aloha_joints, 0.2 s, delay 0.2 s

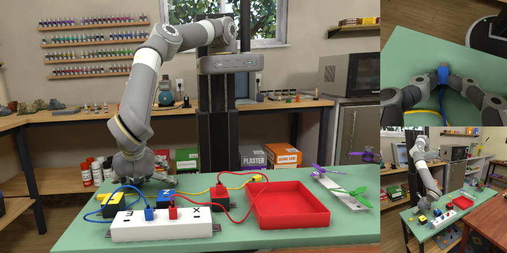R joints 47 95 42 46 146 -110 109, 484 -387 24, -62 -13 -77, -20 98 0, 12, tips 0 -20 175, 30 108 170, 0 15 177, -30 120 161. Torso joints 916. Base. Camera 1178 -262 354, -97 8 -23, 10 99 -6
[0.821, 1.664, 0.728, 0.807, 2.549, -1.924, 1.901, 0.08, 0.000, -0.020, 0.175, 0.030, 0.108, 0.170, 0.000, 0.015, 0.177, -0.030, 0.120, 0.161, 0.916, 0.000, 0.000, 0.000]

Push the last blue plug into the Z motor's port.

[0.875, 1.468, 0.746, 1.061, 2.570, -1.902, 1.971, 0.00, 0.000, 0.004, 0.164, 0.030, 0.098, 0.175, 0.000, -0.019, 0.159, -0.030, 0.106, 0.170, 0.916, 0.000, 0.000, 0.000]
